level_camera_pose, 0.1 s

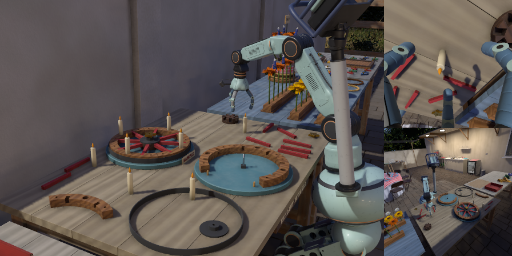R 241 617 2032, -1 100 -2, 53 2 85, 107, tips 0 -61 147, 53 31 146, -53 31 147. Base. Camera 753, 0 34 94, 100 -1 0
R560654758499600498553502585107t500500500i500500500m500500500 B500500500

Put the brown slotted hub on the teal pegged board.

R558654773499600500554501584107t500499500
